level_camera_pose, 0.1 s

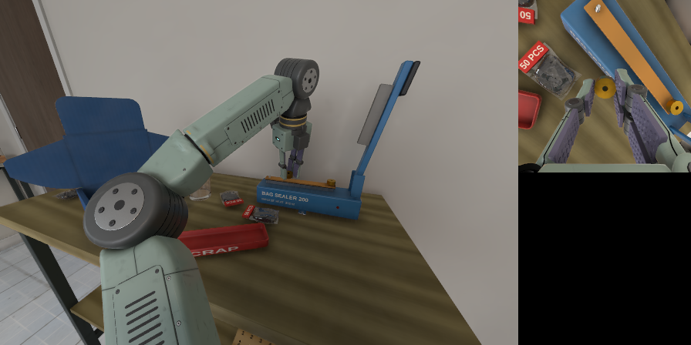R 87 172 478, 5 94 33, 86 -21 46, 24. Base. Camera 1386, 0 35 94, 100 0 0
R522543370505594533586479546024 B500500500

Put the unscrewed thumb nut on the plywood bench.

R527545360507595530593484532016
